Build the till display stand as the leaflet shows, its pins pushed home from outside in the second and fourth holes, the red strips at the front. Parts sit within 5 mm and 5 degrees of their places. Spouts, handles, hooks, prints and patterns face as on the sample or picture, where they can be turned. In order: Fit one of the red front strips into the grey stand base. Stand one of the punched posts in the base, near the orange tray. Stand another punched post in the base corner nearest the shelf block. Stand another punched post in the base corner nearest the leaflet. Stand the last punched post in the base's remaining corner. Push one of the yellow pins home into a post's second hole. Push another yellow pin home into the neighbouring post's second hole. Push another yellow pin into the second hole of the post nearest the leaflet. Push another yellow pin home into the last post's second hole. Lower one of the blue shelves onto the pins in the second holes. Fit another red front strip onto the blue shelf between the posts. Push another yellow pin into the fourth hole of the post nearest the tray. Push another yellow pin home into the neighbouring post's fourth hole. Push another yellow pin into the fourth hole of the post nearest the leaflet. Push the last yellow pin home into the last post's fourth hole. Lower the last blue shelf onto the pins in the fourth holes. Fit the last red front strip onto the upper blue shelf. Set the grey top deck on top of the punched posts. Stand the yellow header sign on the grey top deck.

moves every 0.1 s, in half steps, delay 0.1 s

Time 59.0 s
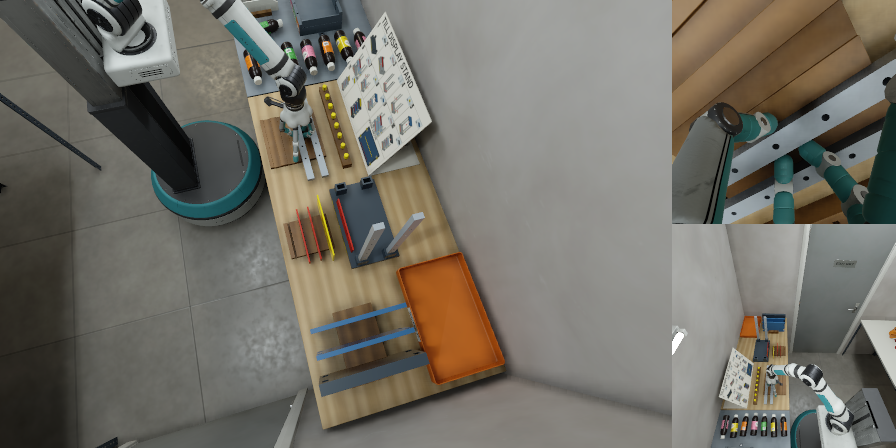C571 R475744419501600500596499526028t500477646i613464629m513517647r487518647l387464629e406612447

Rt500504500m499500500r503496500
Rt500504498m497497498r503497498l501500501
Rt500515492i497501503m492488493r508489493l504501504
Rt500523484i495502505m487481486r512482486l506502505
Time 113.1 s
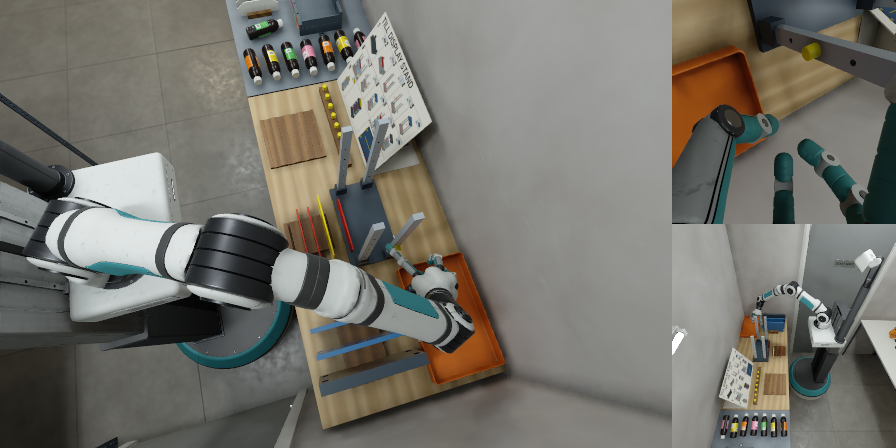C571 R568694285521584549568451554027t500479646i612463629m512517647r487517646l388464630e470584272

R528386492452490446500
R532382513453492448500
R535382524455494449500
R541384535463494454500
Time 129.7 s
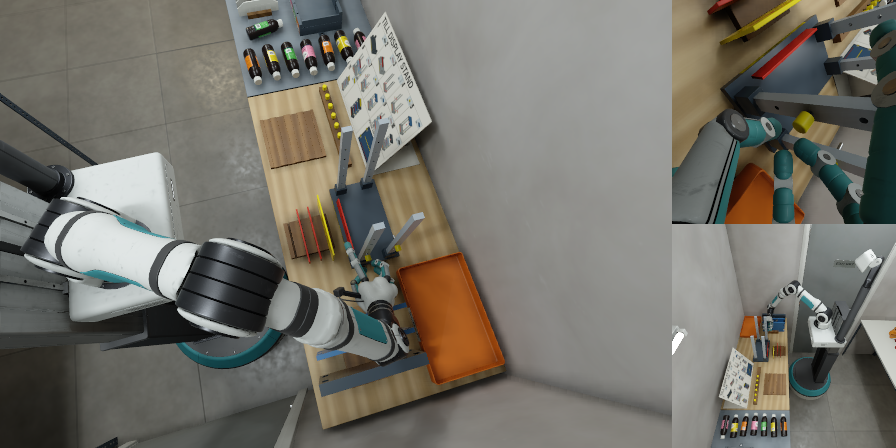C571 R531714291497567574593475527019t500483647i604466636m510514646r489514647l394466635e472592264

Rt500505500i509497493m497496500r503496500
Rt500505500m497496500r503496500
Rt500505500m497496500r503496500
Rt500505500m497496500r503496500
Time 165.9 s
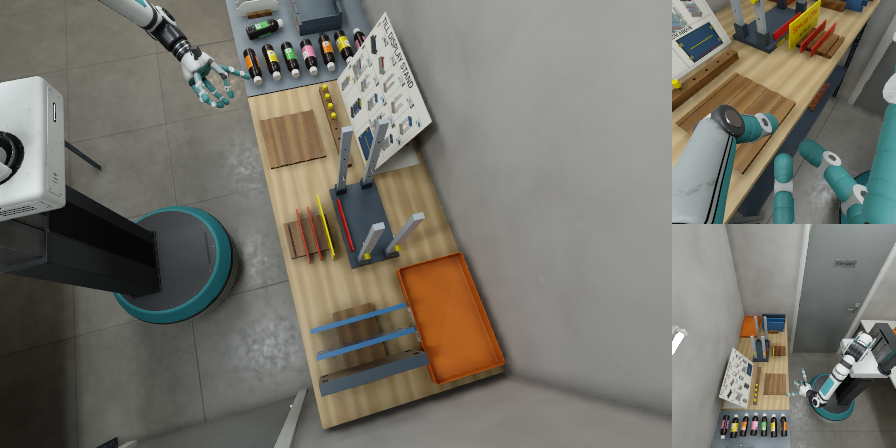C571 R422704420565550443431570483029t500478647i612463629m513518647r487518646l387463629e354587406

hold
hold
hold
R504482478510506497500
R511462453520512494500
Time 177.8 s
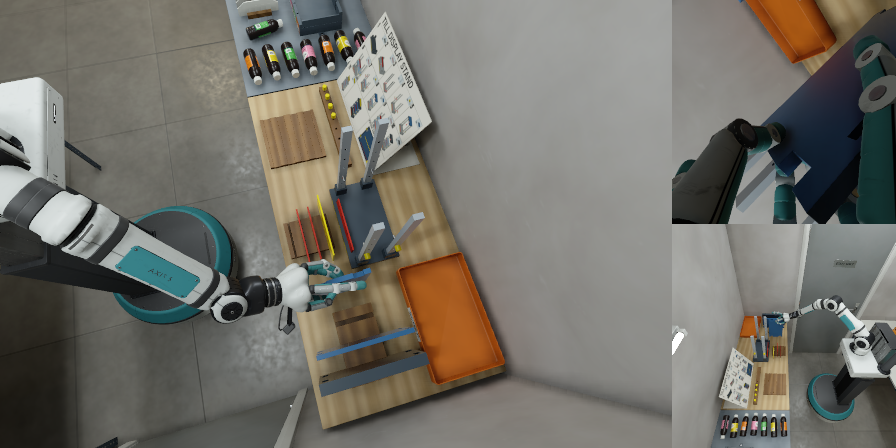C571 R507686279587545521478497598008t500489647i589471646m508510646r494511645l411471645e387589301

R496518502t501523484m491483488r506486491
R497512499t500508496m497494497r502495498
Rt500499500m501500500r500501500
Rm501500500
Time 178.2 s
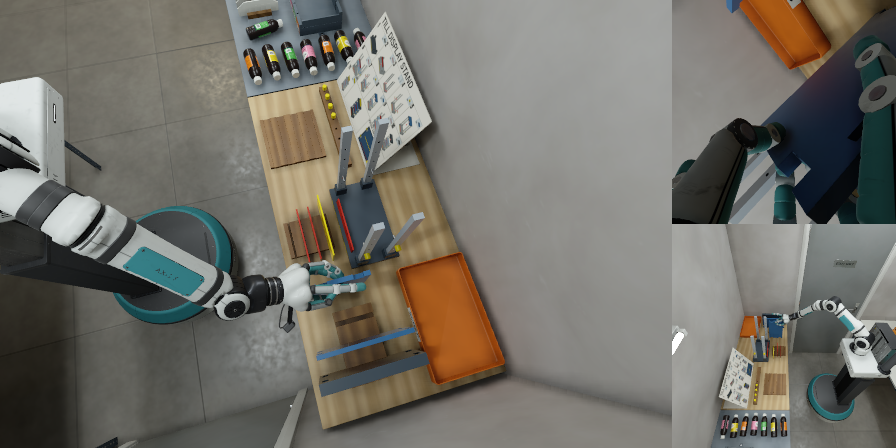C571 R507689279587545520480496598009t500488647i589471646m507510646r493511646l411471645e387590301

Rt500500499m501500499r500501499
Rt500500499m501500499r499500499
Rt500498500m502502500r498502500
R496498502t500493499i508497496m505506500r495505500l492497496
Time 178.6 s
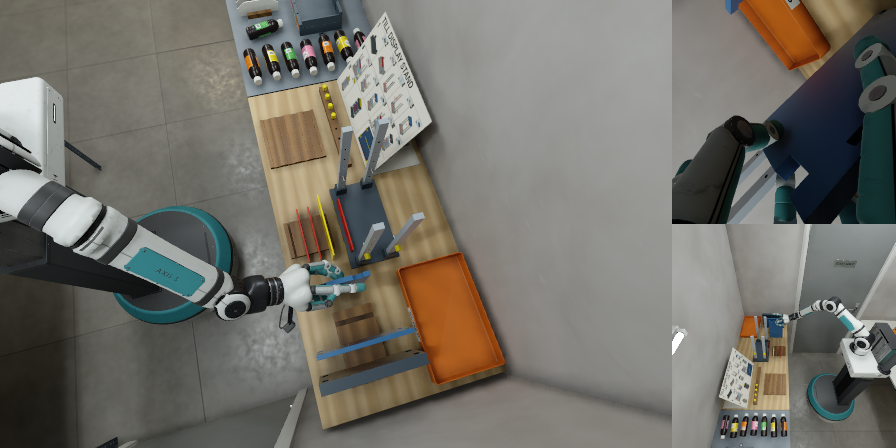C571 R508690279587545520480496598013t500486647i589471646m508511646r493513645l411471645e388591301

Rt500493499i513496492m505506501r495505501l487496492
Rt500496500i516495489m502503501l487496492
Rt500499500i515495489r499501501l487496491
Rt500501500i511496492r500499501
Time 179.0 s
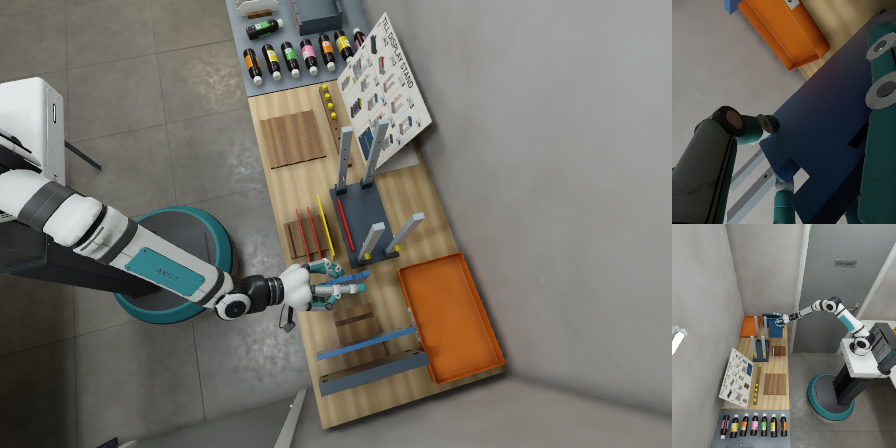C571 R508690279587545520480496598026t500479647i600467639m513517646r488517646l400468639e388591301

R496498502501500497500i507498494l493497495
R495508503502498490500l494498495
R494522501503496480500i503499497
R493534499503494471500
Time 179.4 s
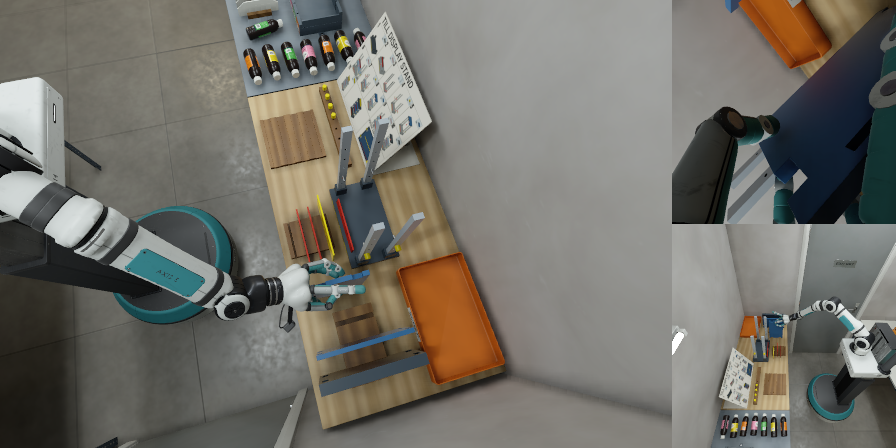C571 R507691279588542520479496598024t500480647i610464632m512516647r488516647l390464631e388592300

R492542502504494466500
R492548502506494465500
R493548499504496466500
R493550499505498470500
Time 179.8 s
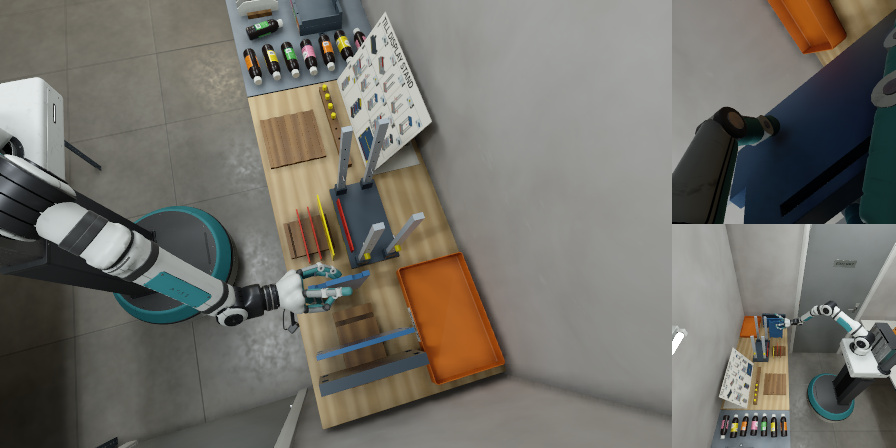C571 R507699280594521526474498597024t500480647i612464630m512516647r488516647l388464630e392607295

R495552503506500477500t500502500i501500499m499498500r501498500
R495550503505500484500t500501499m499499499r501499499
R495546503503500489500t500507497i500501500m496495497r504494497l502500502
R496542502t500513493i498501502m492490494r508490494l505502504
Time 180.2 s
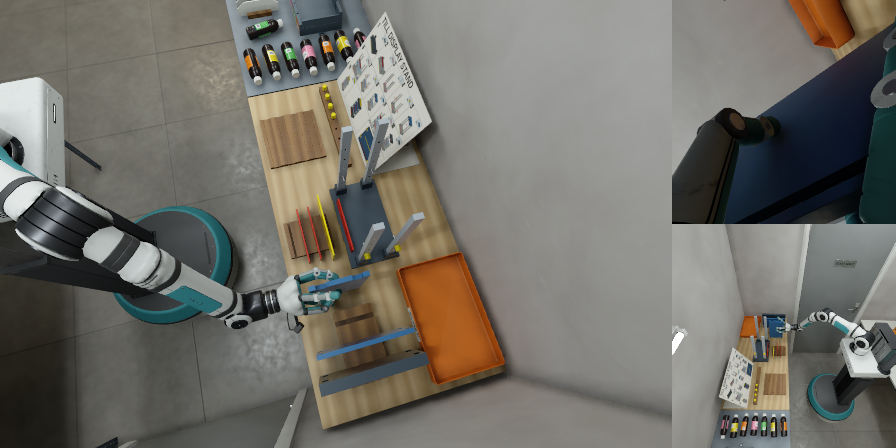C571 R506710280596503527473500596022t500481646i611464631m511515647r489515647l388464629e394626293

R498536501t500514492i495501504m492489493r508489493l506502505
R498520501t500517488i495501504m491486490r510486489l506502505
R496512502t500520485i494501504m492485489r511484487l506502505
Rt500520486i494502504m493485490l506502505
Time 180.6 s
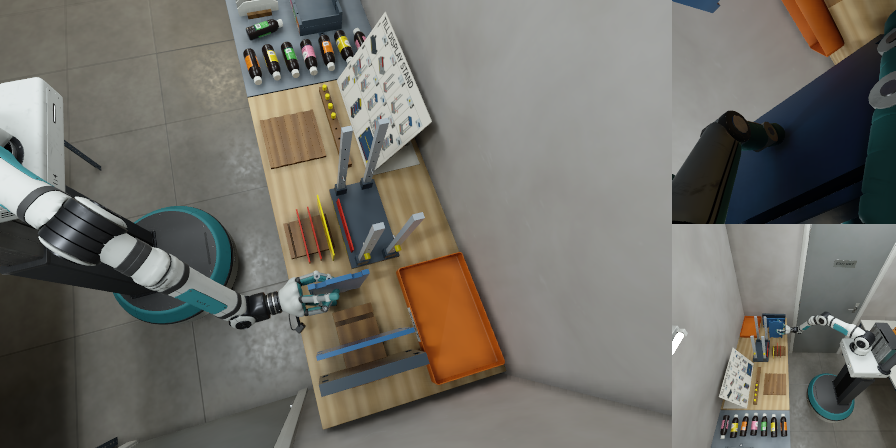C571 R506717279596500527473500596008t500488643i605466636m505510643r492510644l394466635e393635293

Ri494502504m494485490l506502504
Ri494502504l506502504
Ri493502504l507502504
R495498503m495485491r511484488l507502504
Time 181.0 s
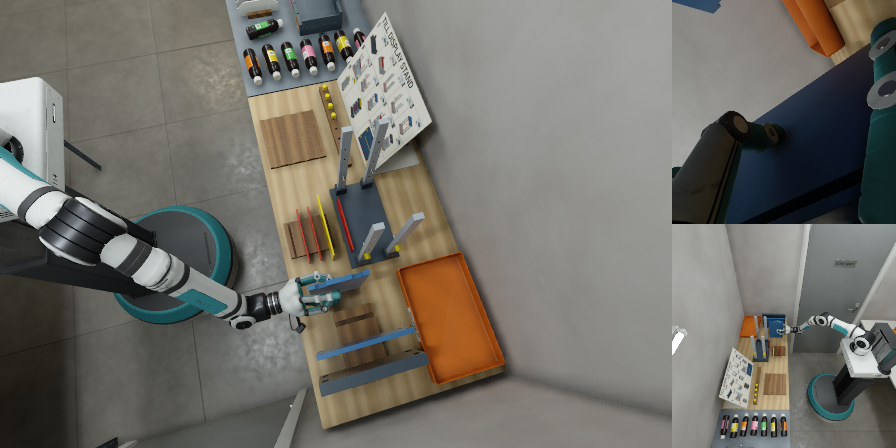C571 R506717279596500527473500596008t500488643i599468640m504510643r492510644l401468640e393635293

R495490503i495502503l506502503
R495486503i495502502m495485490l505502503
R496482502
R498482501
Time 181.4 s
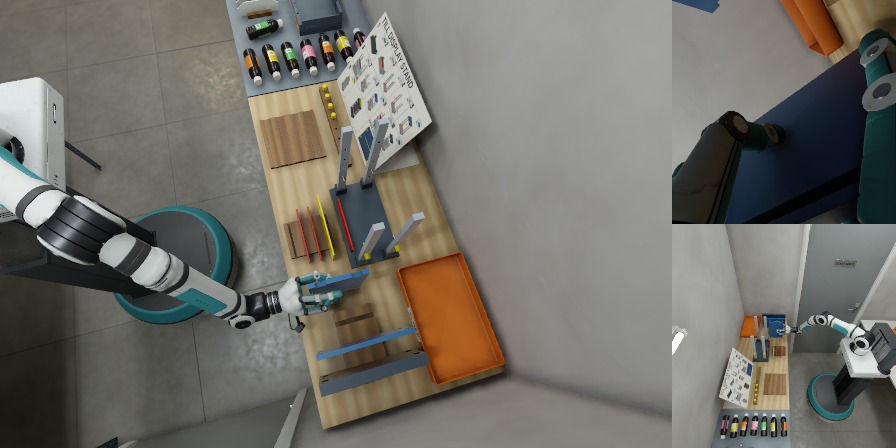C571 R506717280596501527473499596008t500488643i592470644m506510643r494510644l408470644e394633293

Ri499500501r508483488l502501501
R498494501
hold
R498492501499500498500
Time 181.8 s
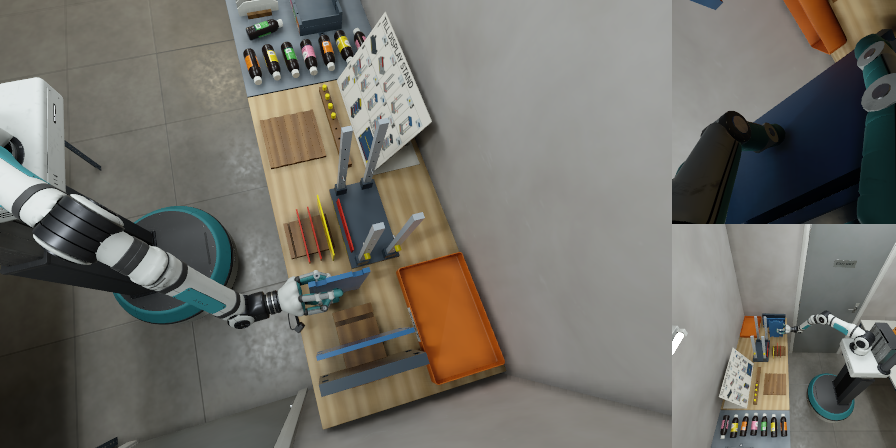C571 R506715280596501527473500596008t500488643i590471645m506510643r494510644l410471645e394632293

R496482502493500495500
R496468500485498492500
R494452501476496488500
R494438501469496485500
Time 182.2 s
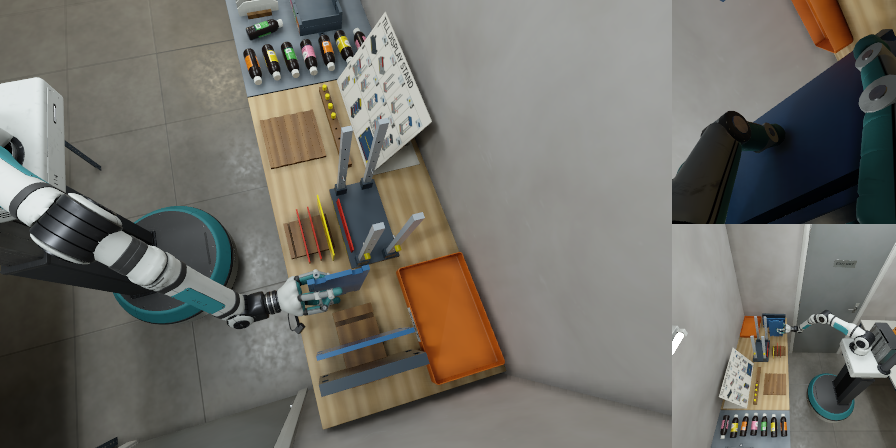C571 R506711279596499528473508596008t500488643i589471645m506510643r494510644l411471645e393628292

R492430502466496482500m495485490r507482487
R493428504466496482500
R492428506464498483500
R493426508465500485500
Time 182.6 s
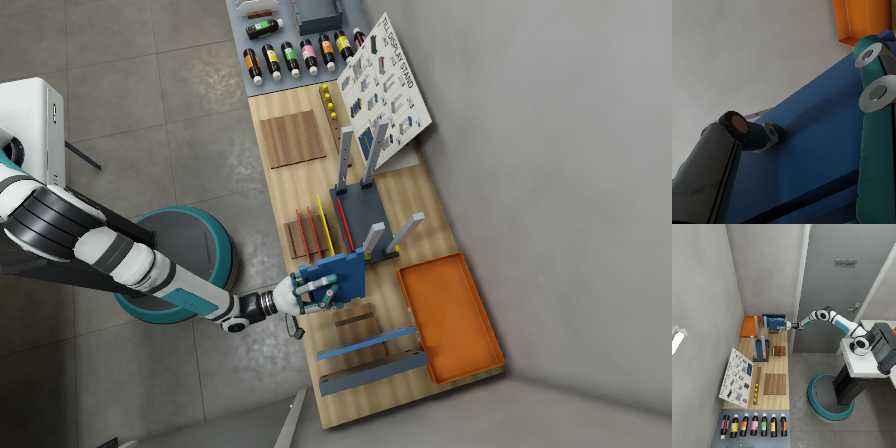C571 R505698280595495531472532591008t500488643i589471645m506509643r493510644l411471645e392619292

R492422511465502485500
R492418515466502484500
R489416517466502482500
R488414520464504483500
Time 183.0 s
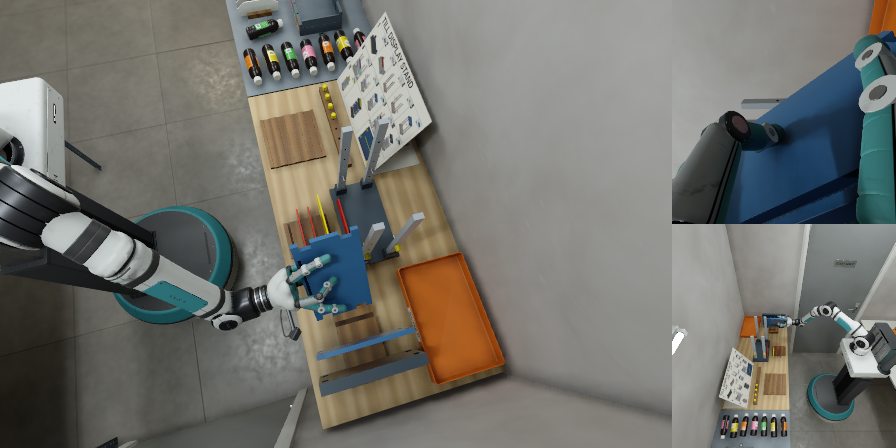C571 R503682282595493531479558579008t500488643i589471645m506509643r493510644l411471645e390606294

R490412524465506485500
R494410528466506484500
R501412536466506484500m496484490r506482487
R512418544465506485500
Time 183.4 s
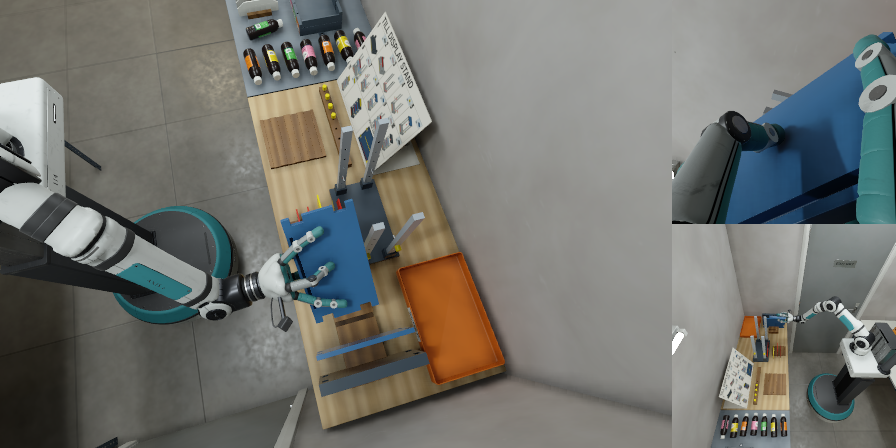C571 R502664286595490530489578561008t500488643i589471645m506510643r493510644l411471645e386590299

R529432559464504488500
R544448574465504489500
R552462585466502491500
R553474592465502494500t499521485m497484490r506482487
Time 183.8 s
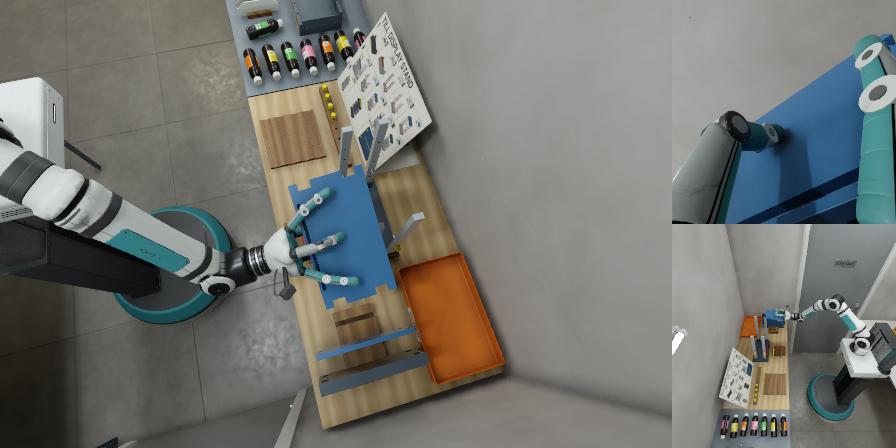C571 R508650299595489529500592538008t500488643i589471645m506509643r493510644l411471645e385581308

R554484596467502497500
R552490597470502503500
R547498597472502506500
R542502596473502510500
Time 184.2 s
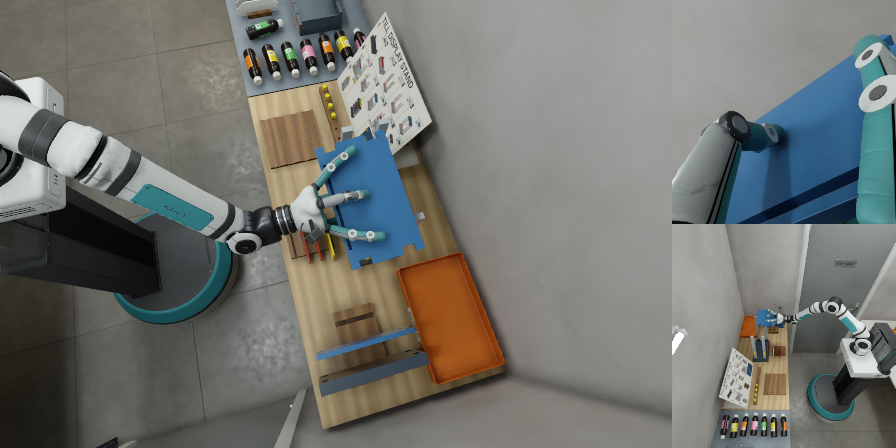C571 R521647319595495530501599514008t500488643i589471645m506509643r493510644l411471645e388580319

R532510581477502512500t499521485m498484491r506481487
R519512558484502513500
R507508530491502509500
hold
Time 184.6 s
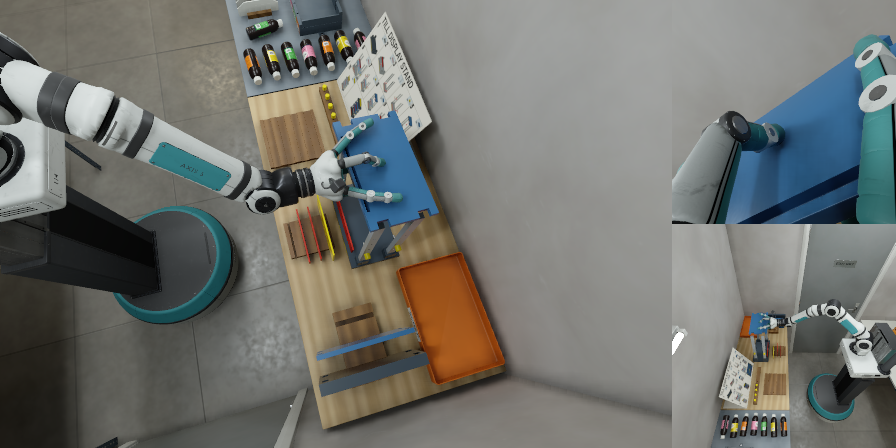C571 R528650336596508528493600497008t500488643i589471645m506509643r493510644l411471645e390580328

hold
hold
hold
hold
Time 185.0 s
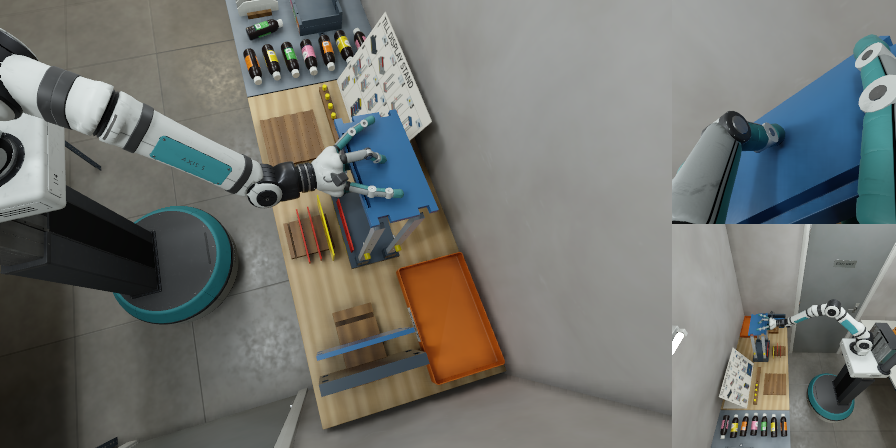C571 R529650337596510528491600496008t500488643i589471645m506509643r493509644l411471645e390580329

Rt499521484m499484491r505481487
R499496498
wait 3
R496498500499502498500
R496500500498502496500t499522484m500484492
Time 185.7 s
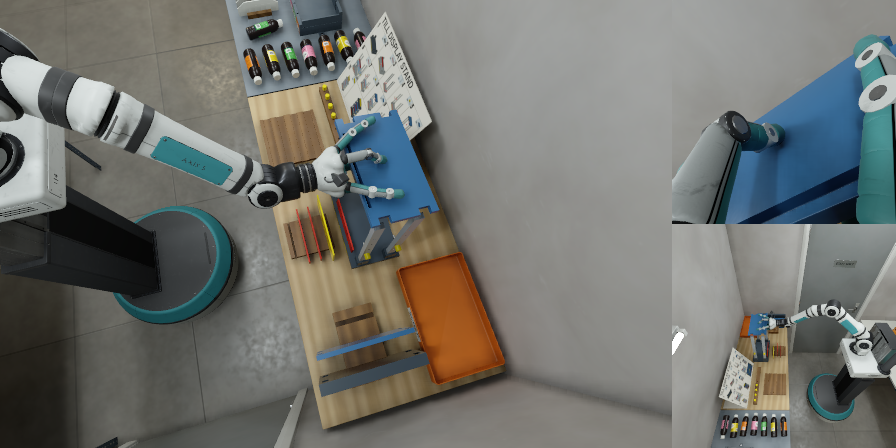C571 R529650337596510528491600496008t500488643i589471645m506509643r493509644l411471645e390580329

R496502500496502493500
R495504498494504494500
R496506500
R497506499499500498500
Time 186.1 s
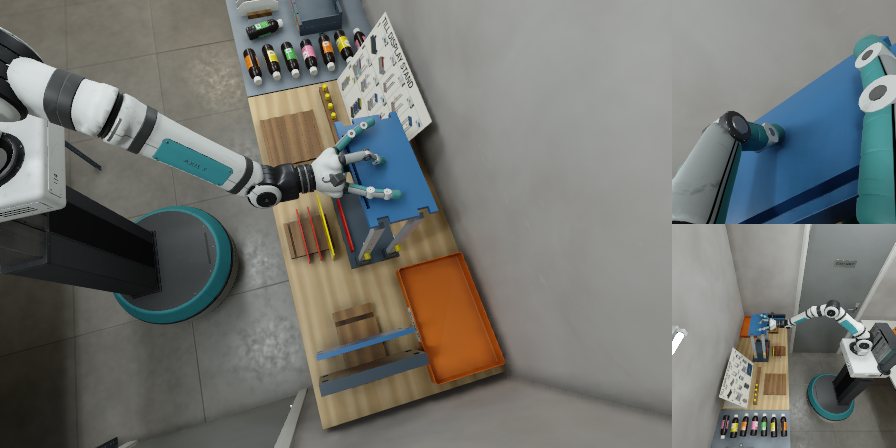C571 R529652337596507525494600494008t500488643i589471645m506510643r493510644l411471645e390581329

R497508499
R497510499
R498510501501500497500
R496512500503500496500
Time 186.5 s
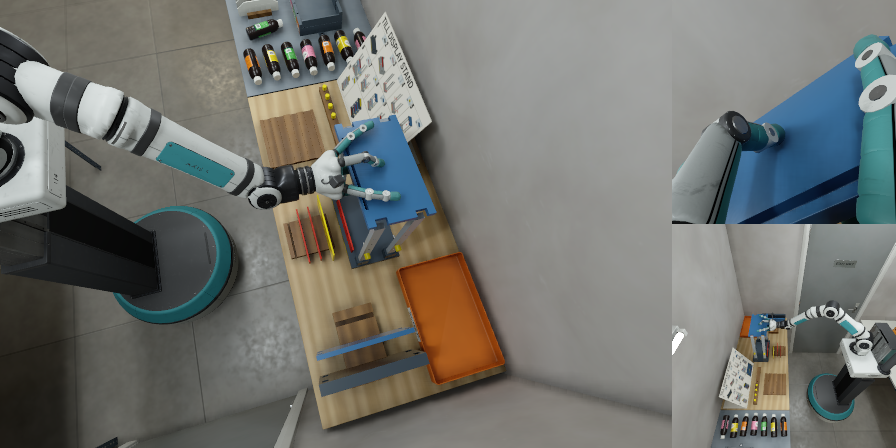C571 R529654337596507525495600493008t500488643i589471645m506510643r493510644l411471645e391582329

R496506502t499522484m501484492
R496500502t499522484
R497500504t499522483
R496504502504500503500t499522483r504481487
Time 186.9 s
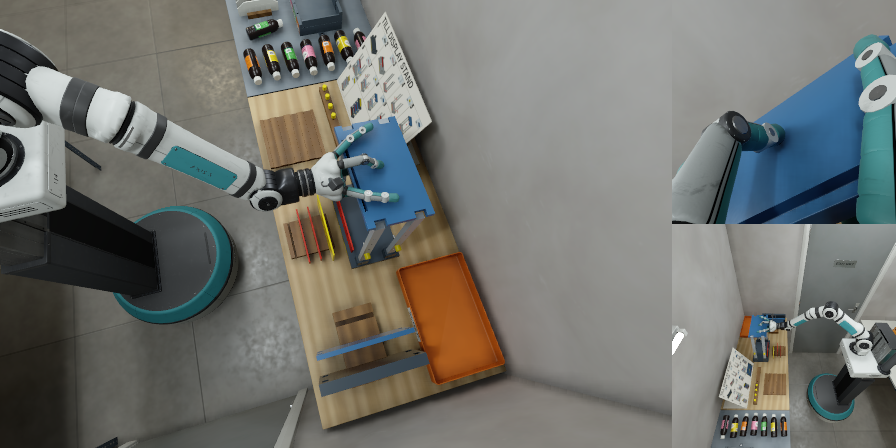C571 R528656337597505526496600494008t500488643i589471645m506509643r493510644l411471645e393584329

R496502500507500501500t499522483m502484492
R496502497509500495500t499522483
R496506497507500492500t499522484r504481488
R497506499504500491500t499522484
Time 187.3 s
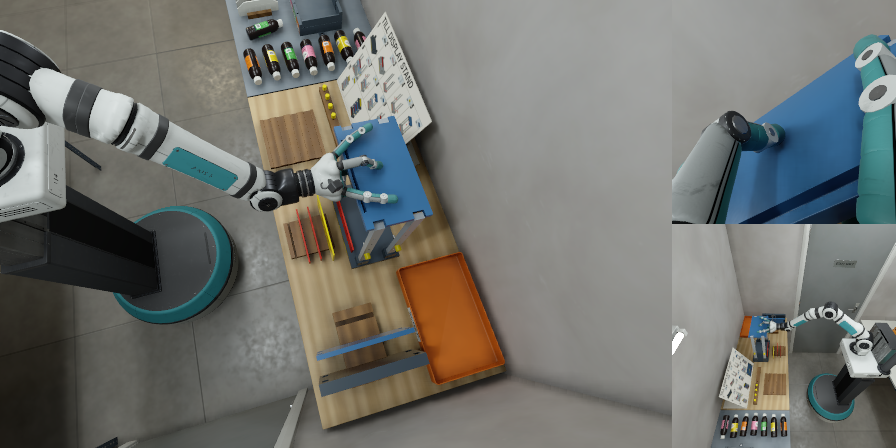C571 R528658337597503526497600500008t500488643i589471645m506510643r493510643l411471645e394586329

R497502499501500493500t499522484
Rt499522484
Rt499522484
Rt499522484
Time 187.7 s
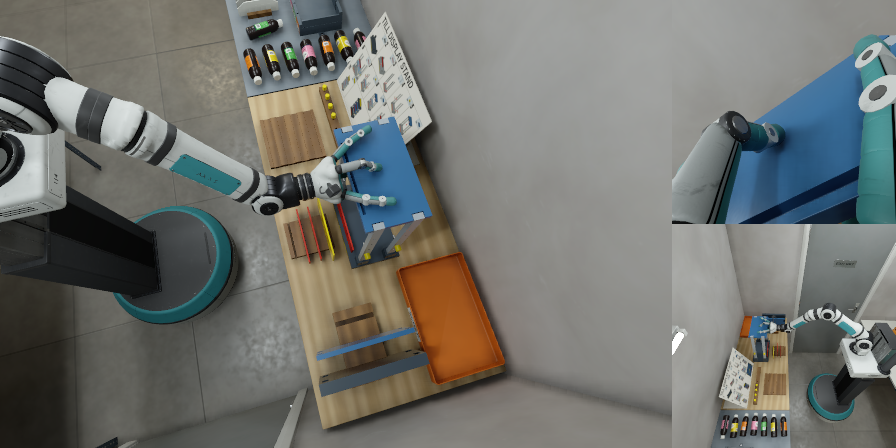C571 R528659337597499526501600500008t500488643i589471645m506510643r493510644l411471645e395588329

R498498501t499522484
R498506501t499522484m503484493
R497520499t499522484
R497540499t498522484
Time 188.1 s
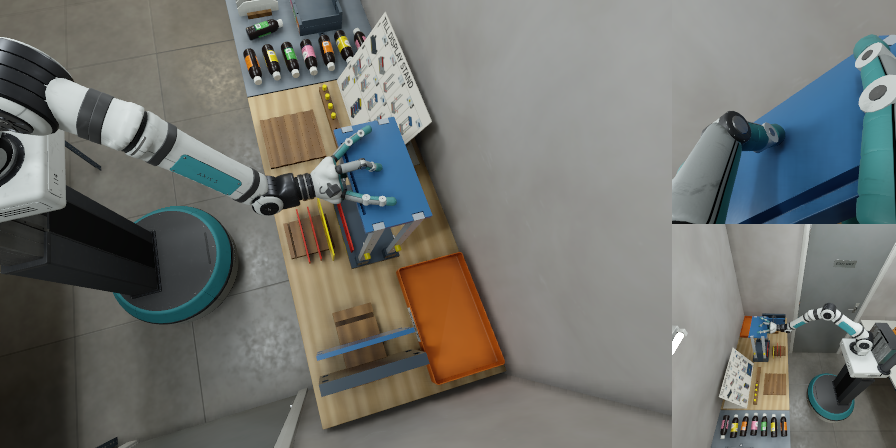C571 R528660337597499526501600500008t500488643i589471645m506510643r493510644l411471645e395588329

R497556499t498522483
R498564501502500499500t498522483
R498564501t498522483
R497566499t498522483
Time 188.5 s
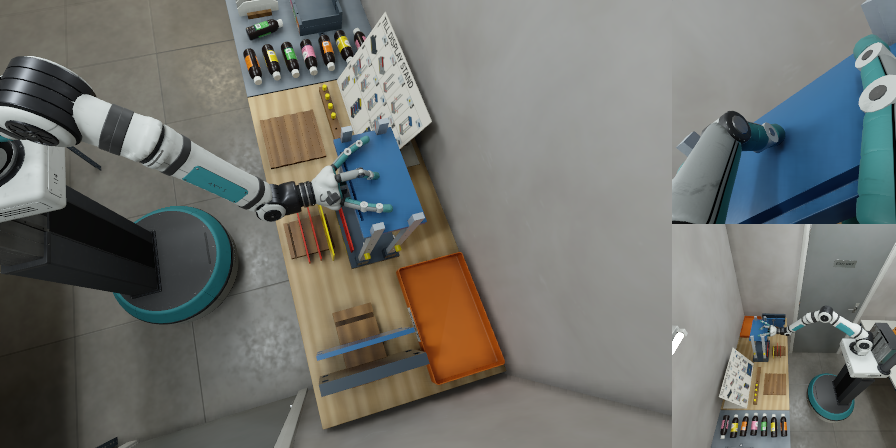C571 R528671337597499526501600501008t500488643i589471645m506510643r493510644l411471645e399597329

R497564499t498522483
R497564499t498522483
R497562499t498522483
R497564499t498522483m503484493r503480488
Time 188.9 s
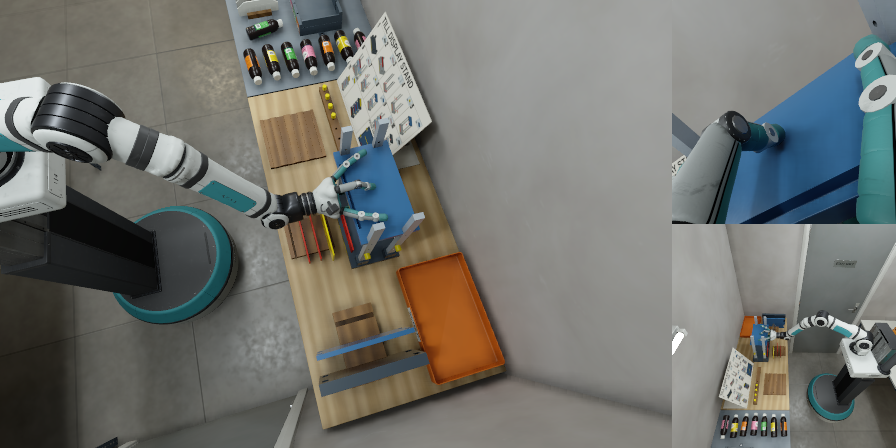C571 R528686337597499526501600501008t500488643i589471645m506509643r493510644l411471645e403608328

R497566499t498523483
R496564500t498523483
R496560500t498523483
R498554501t498522483m504484493
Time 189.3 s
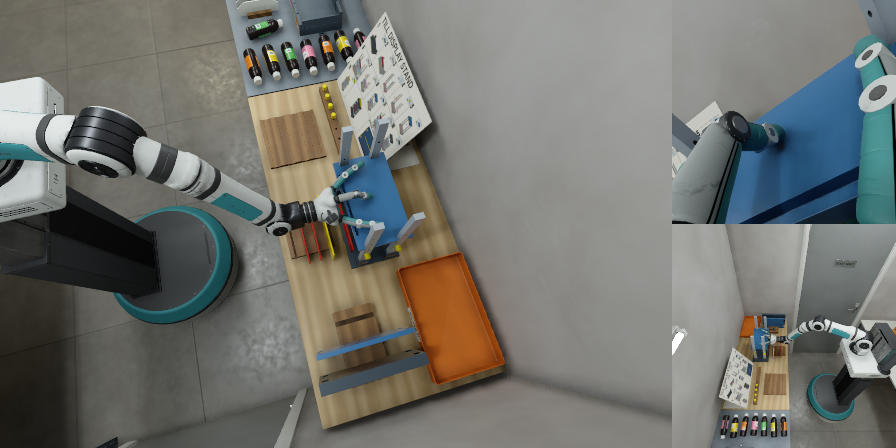C571 R528701337597499526501600501008t500488643i589471645m506510643r493510644l411471645e405621328

R498544501t498523483
R497532499t498523483
R497522499t499518488m499489495r506487491
R497510499t500506496m501496498r501495497
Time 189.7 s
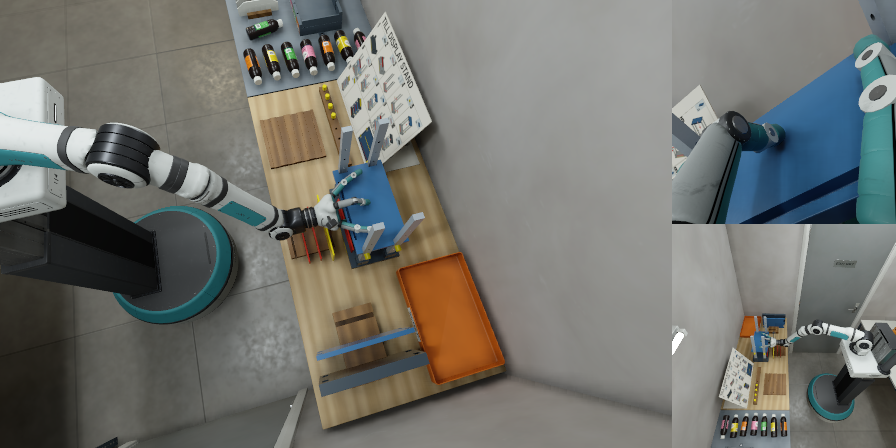C571 R528712337597499526501600501008t500488643i589471645m506510643r493510644l411471645e405632328

Rt500500499m501500500r499500500
Rt500500499m501500500r499500500
Rt500500499m501501500r499501500
hold
Rt500500499m501502500r499502500
